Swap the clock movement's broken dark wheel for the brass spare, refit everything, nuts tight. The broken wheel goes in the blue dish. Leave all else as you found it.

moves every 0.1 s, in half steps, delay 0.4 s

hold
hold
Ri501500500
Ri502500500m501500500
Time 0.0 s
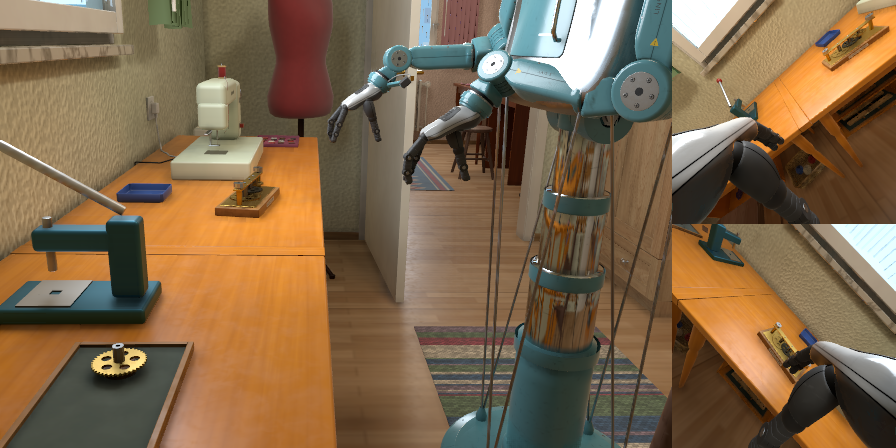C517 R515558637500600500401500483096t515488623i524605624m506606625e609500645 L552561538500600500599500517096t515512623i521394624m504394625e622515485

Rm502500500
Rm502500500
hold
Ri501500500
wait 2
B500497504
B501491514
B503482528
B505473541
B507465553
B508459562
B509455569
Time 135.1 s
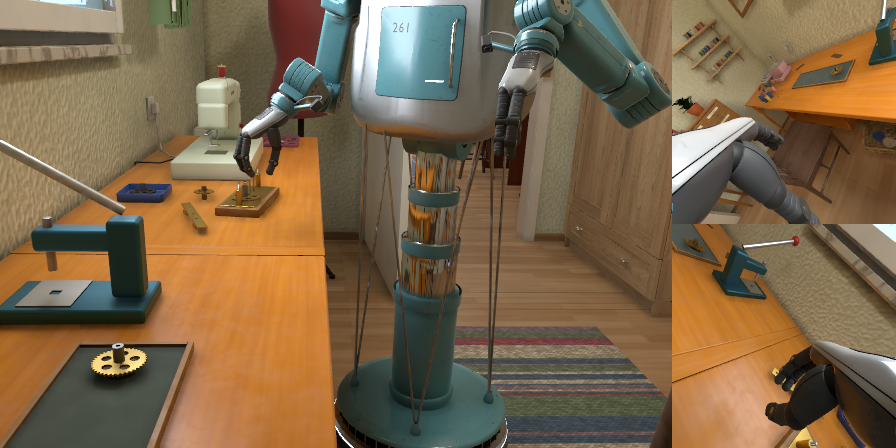C517 R461568572500600500407500462027t515526624i524567625m507568625e495533653 L568535474500600500541500591096t515512623i521394624m504394625e638520523

B544544501
B547547500
B548548500
B549549500
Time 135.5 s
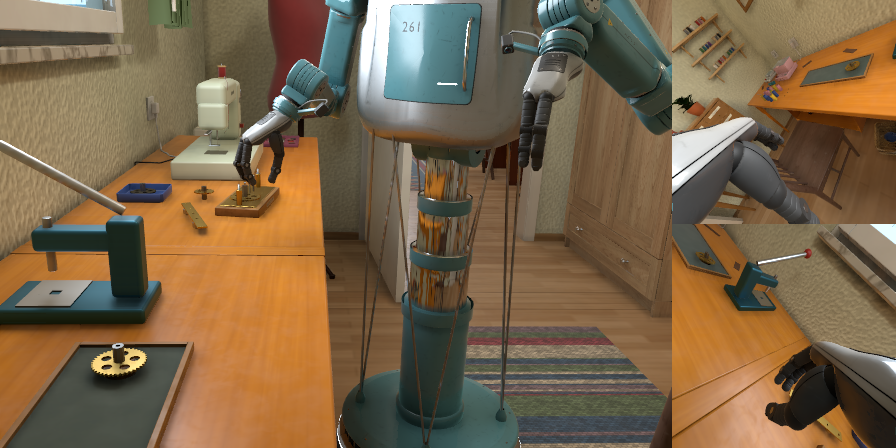C517 R465568550500600500407500462027t515526624i524567625m507568625e499533631 L572535452500600500541500591096t515512623i521394624m504394625e642520501

B550550501
B550550501
B549548500
B547546500
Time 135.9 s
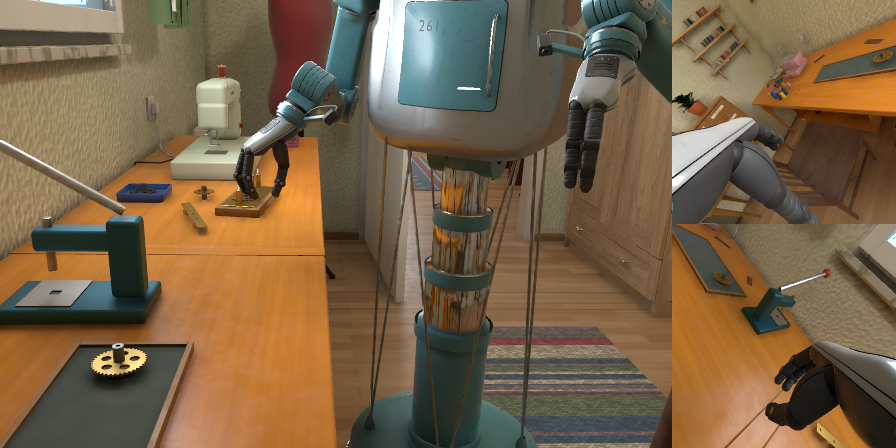C517 R470568520500600500407500462027t515526624i524567625m507568625e504533601 L577535423500600500541500591096t515512623i521394624m504394625e647520472

B544544500
R499500502 B541542501
B538538501
B533534500
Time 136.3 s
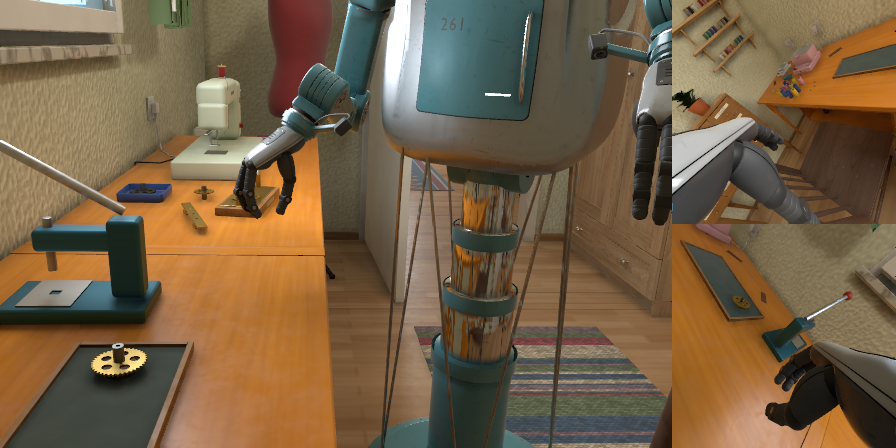C517 R475568490500600500407500462027t515526624i524567625m507568625e508533572 L582535393500600500541500591096t515512623i521394624m504394625e651520442

B529529500
B524523500
B518518500
B512512500
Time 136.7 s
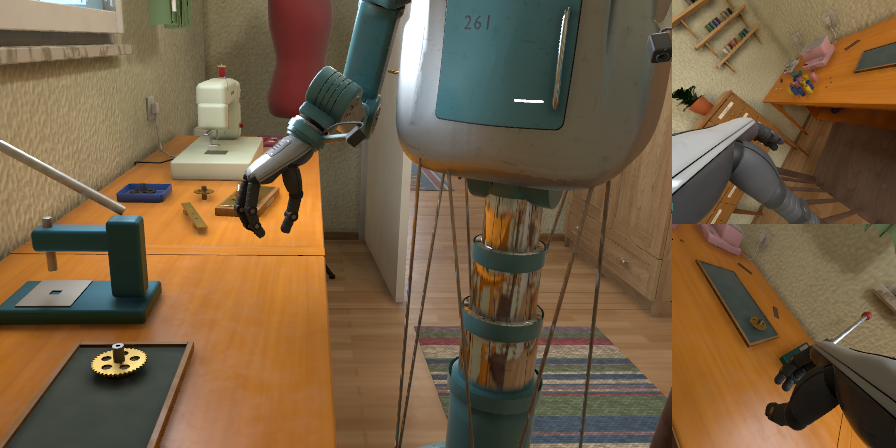C517 R479568466500600500408500462027t515526624i524567625m507568625e512533548 L586536369500600500541500591096t515512623i521394624m504394625e656520419

B506506500
hold
hold
hold
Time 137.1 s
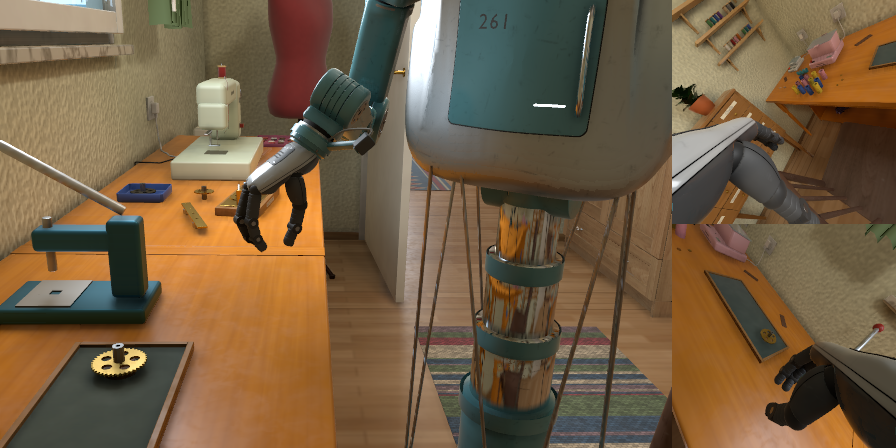C517 R481568455500600500408500462027t515526624i524567625m507568625e514533536 L588536358500600500541500591096t515512623i521394624m504394625e657520407

hold
hold
R477498483
R451498463
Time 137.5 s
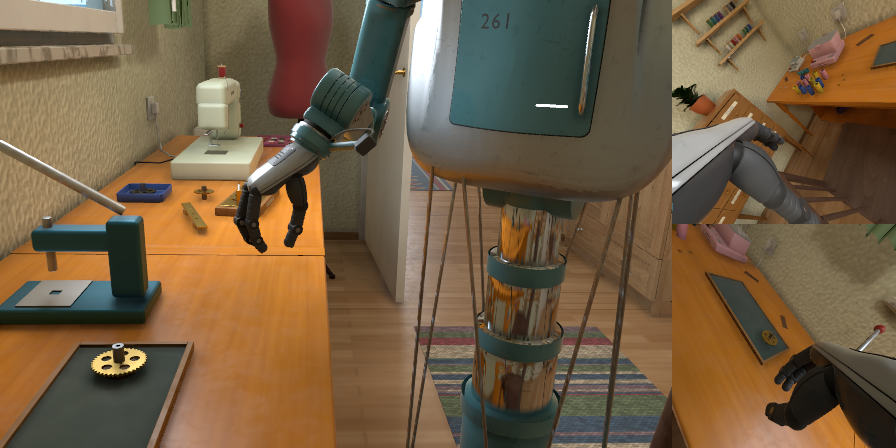C517 R481568455500600500408500462027t515526624i524567625m507568625e514533536 L588535358500600500541500591096t515512623i521394624m504394625e658520407

R429498442
R418496433
R411494430
R408494431
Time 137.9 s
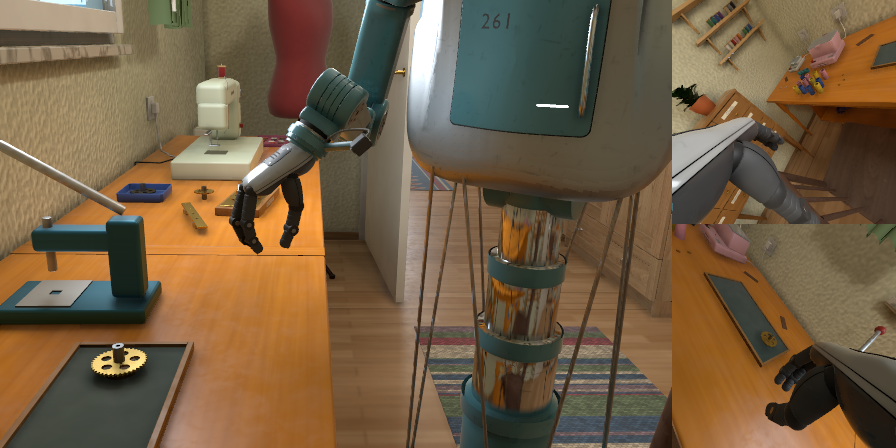C517 R476568451500600500408500462027t515526624i524567625m507568625e511534532 L588535358500600500541500591096t515512623i521394624m504394625e658520407

R409496429e445480423
R411496430
R411502430
R416514434
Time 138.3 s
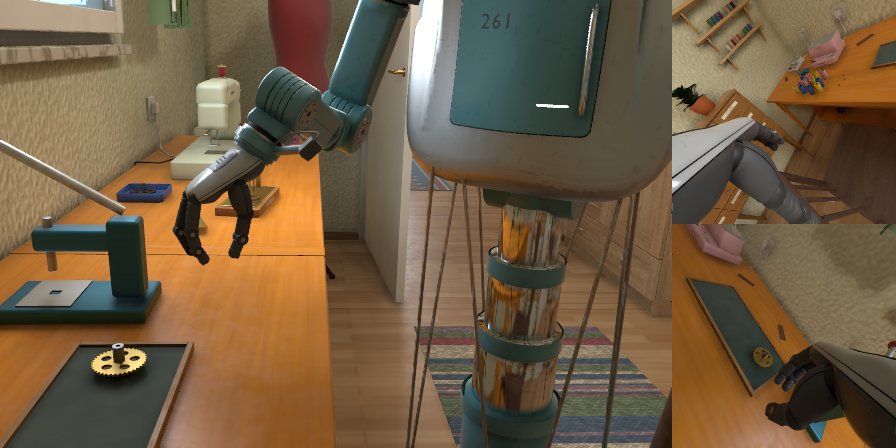C517 R458567437500600500408500462027t515526624i524567625m507568625e501533516 L588535357500600500541500591096t515512623i521394624m504394625e658520407

R437548450
R463578470
R485584489
R496568498
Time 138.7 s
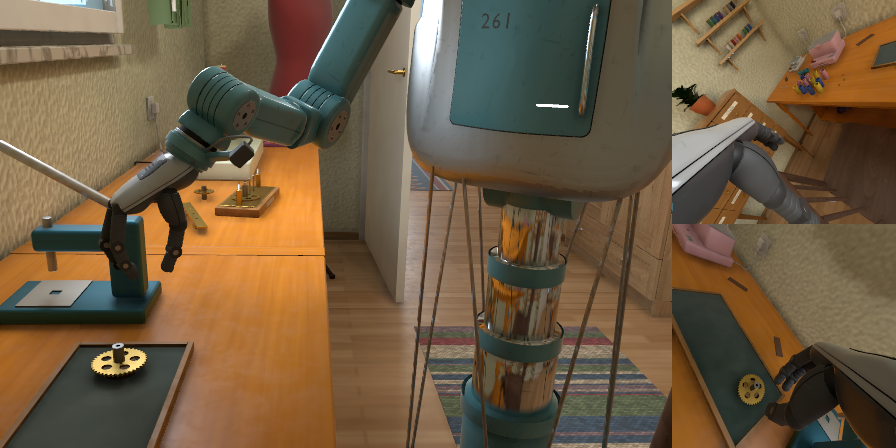C517 R440568422500600500408501462027t515526624i524567625m507568625e492527499 L588535357500600500541500591096t515512623i521394624m504394625e658520407

R502540501
R502516501
hold
hold
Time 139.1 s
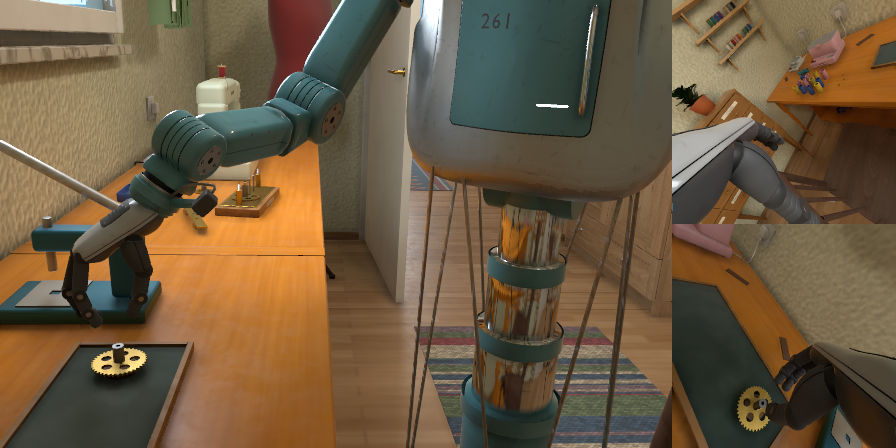C517 R435583418500600500408500462027t515526624i524567625m507568625e492525492 L588535357500600500541500591096t515512623i521394624m504394625e658520407

hold
R500510500
R501522503t500503500i500498500m500498500
R502526501t500501500
R502524501t500501500i500499500m500499500
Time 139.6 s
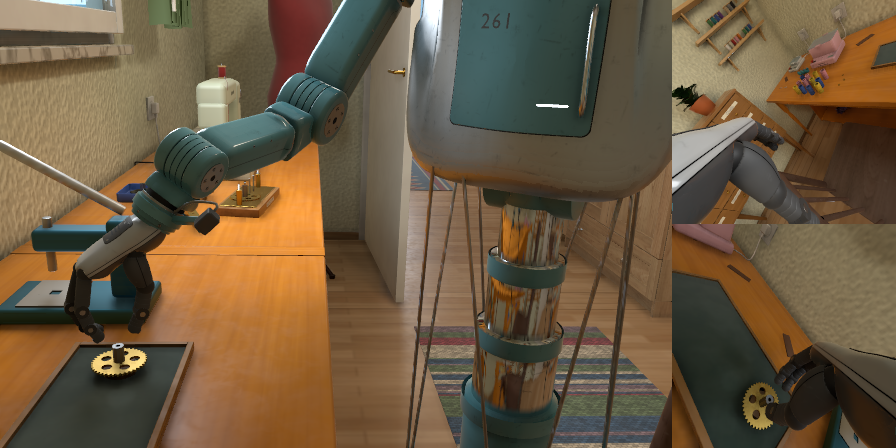C517 R435585419500600500408500462027t515526624i524567625m507568625e492526492 L588535357500600500541500591096t515512623i521394624m504394625e658520407

R500522500t500506499i500497499m499497499
R499520502t500499500i500499500m500499500
R500512500t500504499i500498499m500497499
Rt500499501i500501501m500500501
